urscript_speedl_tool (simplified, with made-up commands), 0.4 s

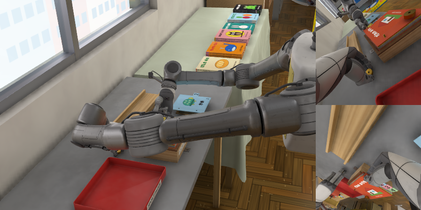R -52 747 1299, -33 4 -94, 2 100 4, 0, tips 18 46 133, 18 58 135, 7 49 68, -11 47 60. L -194 800 1153, 0 100 0, -37 0 -93, 19, tips 16 -32 134, 26 -66 135, 7 -69 135, -11 -46 60. Base. Camera 816, -3 47 88, 100 5 0

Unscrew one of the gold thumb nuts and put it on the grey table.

right: speedl(in_tool([0.000, 0.000, 0.000, 0.00, 0.00, 0.00]), a=5)
right: rq_move(255)
right: set_thumb([0.000, 0.000, 0.000])
right: set_index([0.000, 0.000, 0.000])
right: set_middle([0.000, 0.000, 0.000])
right: set_ring([0.000, 0.000, 0.000])
left: speedl(in_tool([0.000, 0.000, 0.000, 0.00, 0.00, 0.00]), a=5)
left: rq_move(174)
left: set_thumb([-0.003, 0.021, 0.000])
left: set_index([0.000, -0.019, 0.001])
left: set_middle([0.000, -0.020, 0.000])
left: set_ring([0.000, 0.002, 0.012])
set_base([0.000, 0.000, 0.000])
